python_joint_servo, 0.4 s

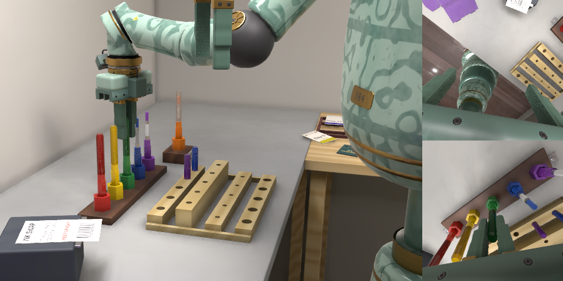R joints 46 -14 62 82 98 116 135, 437 -419 933, 0 1 -100, -75 -66 0, 13. L joints 85 6 -84 102 124 -119 136, 346 -42 1139, 0 0 -100, 0 -100 0, 110. Torso joints 475. Base. Camera 506 709 1238, -20 -94 -28, -98 21 2
right.servo_j([0.801, -0.237, 1.090, 1.436, 1.703, 2.027, 2.351])
right.gripper.move(0.013)
left.servo_j([1.476, 0.105, -1.466, 1.787, 2.167, -2.083, 2.376])
left.gripper.move(0.110)
torso.move(0.475)
base.move(0.000, 0.000, 0.000)

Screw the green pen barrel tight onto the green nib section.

right.servo_j([0.798, -0.231, 1.081, 1.427, 1.706, 2.031, 2.235])
right.gripper.move(0.009)
left.servo_j([1.475, 0.105, -1.466, 1.786, 2.167, -2.083, 2.376])
